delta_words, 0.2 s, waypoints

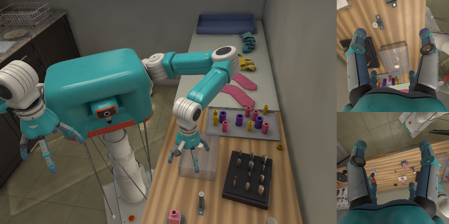R -344 484 434, 0 100 0, 95 0 32, 126, tips 0 -73 123, 72 0 123, 0 72 123, -72 0 123. L 17 719 578, 0 100 0, -95 0 -32, 126, tips 0 73 123, 73 0 123, 0 -73 123, -73 0 123. Base. Camera 969, -5 66 75, 100 8 0

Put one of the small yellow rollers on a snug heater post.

R right 0 tipaway 0 L right 8 down 2 away 9 ccw 2 close 14t500488500i488500500m500512500r512500500 B500500500
